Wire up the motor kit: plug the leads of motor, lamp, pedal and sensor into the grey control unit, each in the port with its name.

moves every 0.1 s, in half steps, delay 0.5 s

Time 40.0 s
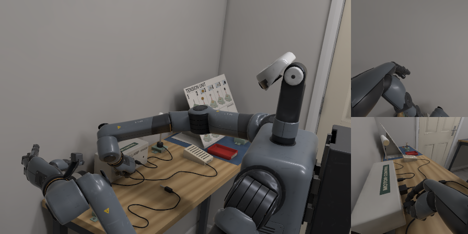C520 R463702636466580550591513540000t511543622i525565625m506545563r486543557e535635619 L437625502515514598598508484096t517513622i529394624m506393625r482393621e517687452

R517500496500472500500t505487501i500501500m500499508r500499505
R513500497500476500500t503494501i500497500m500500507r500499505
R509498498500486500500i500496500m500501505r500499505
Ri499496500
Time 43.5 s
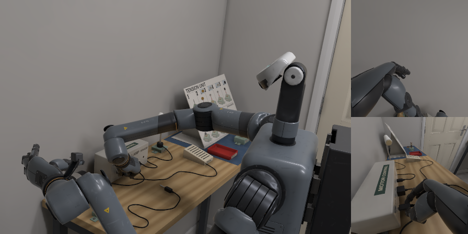C520 R466702635464580548588513545000t512538622i525559625m506545564r486543557e538634623 L438625503515514598598508484096t517513622i529394624m506393625r482393621e517687452

Rt512522490i497467482
Rt509523489
R487504509501496502500t509520491i498469484
R494504508501486502500t508515494i498474488
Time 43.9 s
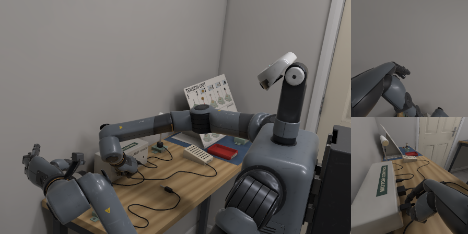C520 R465702635467580550591513540000t511540621i525560626m506545563r486542557e536635620 L438624502515514598598508484096t517513622i529394624m506393625r482393621e517687452

R503502503501472502500t509511496i498477490
R508502501500466500500t508510497i498479491
R509500498500470500500t507509498i498481493
R507500496500482500500t506510497i499484494
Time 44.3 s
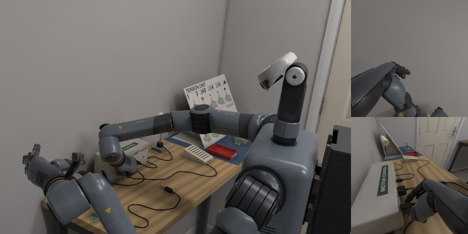C520 R464702635467580550591513541000t510541621i525561626m506545563r486542557e535635620 L438624502515514598598508484096t517513622i529394624m506393625r482393621e517687452

R503500495500492500500t505510497i499485495
R502500496t504510497i499487495
hold
R503500497t502507498i499490497
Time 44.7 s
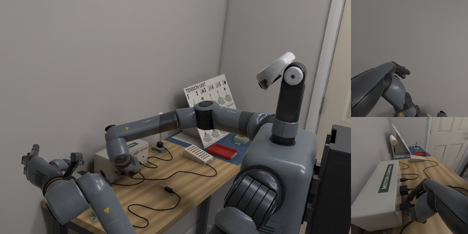C520 R465702635458580543581513557000t512538622i525560625m506545563r486542557e540633625 L437625503515514598598508484096t517513622i529394623m506393625r482393621e517687452

Rt501503499i500497499
R500500497499498498500t500499500i500501500
Ri500501500
R503496497t500498500i500501500
R513480494t500497500i500501500
